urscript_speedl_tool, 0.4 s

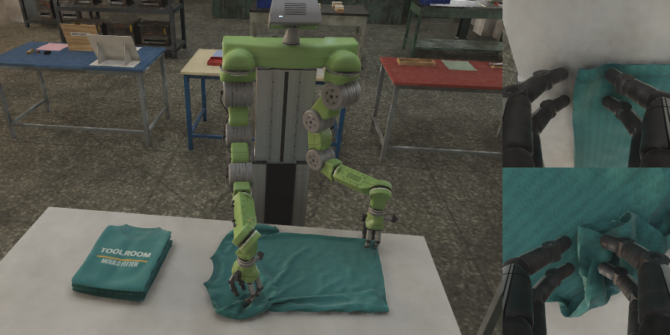R -4 1129 1028, -1 100 0, 79 1 -62, 30, tips 18 -23 146, 18 23 147, -18 22 147, -18 -23 147. L 510 1143 1329, -1 100 0, -11 0 -99, 40, tips 18 28 147, 18 -28 147, -18 -28 146, -18 28 146. Base. Camera 1160, 1 51 86, 100 -1 0

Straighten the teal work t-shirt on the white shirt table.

speedl(in_tool([0.002, 0.000, 0.021, 0.00, 0.00, 0.00]), a=5) # right
rq_move(194) # right
set_thumb([0.000, 0.000, 0.000]) # right
set_index([0.000, 0.000, 0.000]) # right
set_middle([0.000, 0.000, 0.000]) # right
set_ring([0.000, 0.000, 0.000]) # right
speedl(in_tool([0.000, 0.000, 0.000, 0.00, 0.00, 0.00]), a=5) # left
rq_move(173) # left
set_thumb([0.002, 0.002, -0.003]) # left
set_index([0.000, 0.000, 0.000]) # left
set_middle([0.000, 0.000, 0.000]) # left
set_ring([0.000, 0.000, 0.000]) # left
set_base([0.000, 0.000, 0.000])
